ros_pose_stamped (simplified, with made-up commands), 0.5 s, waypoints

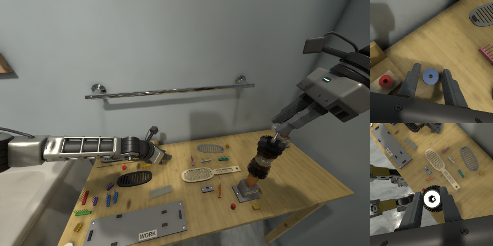R 407 -148 1074, 4 50 -87, 100 -7 0, 29. L 502 190 780, 58 -33 -74, -50 -87 0, 36. Base. Camera 126 19 1246, 80 17 -58, 21 -98 0
right_pose: {position: {x: 0.4073, y: -0.1477, z: 1.0737}, orientation: {x: -0.706, y: -0.659, z: -0.190, w: 0.175}}
right_gripper: {position: 0.0290}
left_pose: {position: {x: 0.5015, y: 0.1901, z: 0.7802}, orientation: {x: 0.902, y: -0.241, z: 0.345, w: 0.093}}
left_gripper: {position: 0.0358}
base: {forward: 0.0000, left: 0.0000, turn_left: 0.000}

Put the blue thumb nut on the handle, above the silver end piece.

right_pose: {position: {x: 0.4073, y: -0.1477, z: 1.0377}, orientation: {x: -0.709, y: -0.657, z: -0.190, w: 0.174}}
right_gripper: {position: 0.0251}
left_pose: {position: {x: 0.5015, y: 0.1901, z: 0.7762}, orientation: {x: 0.902, y: -0.243, z: 0.345, w: 0.093}}
left_gripper: {position: 0.0228}
